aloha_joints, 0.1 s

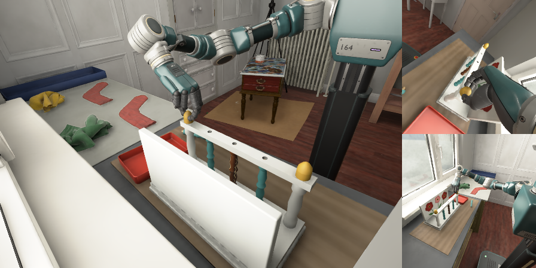R joints 66 40 -39 59 93 -103 -77, 605 -259 212, 1 1 -100, -5 100 1, 18, tips 17 31 124, 23 64 125, 5 64 125, -10 42 56, -22 42 51. Torso joints 713. Base. Camera 952 134 484, -59 -59 -55, -68 73 -5
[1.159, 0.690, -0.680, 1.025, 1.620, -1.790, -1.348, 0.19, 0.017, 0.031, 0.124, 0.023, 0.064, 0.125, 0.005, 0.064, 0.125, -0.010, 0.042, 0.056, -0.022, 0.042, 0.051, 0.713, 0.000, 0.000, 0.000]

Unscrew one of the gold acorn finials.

[1.197, 0.652, -0.700, 0.944, 1.621, -1.858, -1.470, 0.17, 0.017, 0.030, 0.124, 0.022, 0.064, 0.125, 0.005, 0.065, 0.125, -0.010, 0.041, 0.057, -0.021, 0.041, 0.051, 0.713, 0.000, 0.000, 0.001]
